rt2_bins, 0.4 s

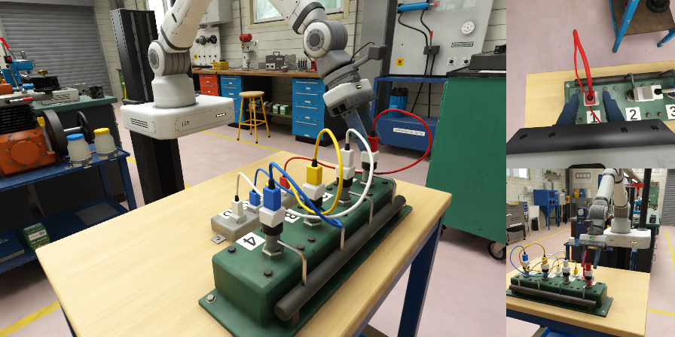R 783 -11 173, 50 -1 -86, -3 -100 0, 40. Base. Camera 1015 -579 357, -65 66 -38, 72 69 -5

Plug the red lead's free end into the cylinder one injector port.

0 122 128 141 128 128 128 93 128 128 128
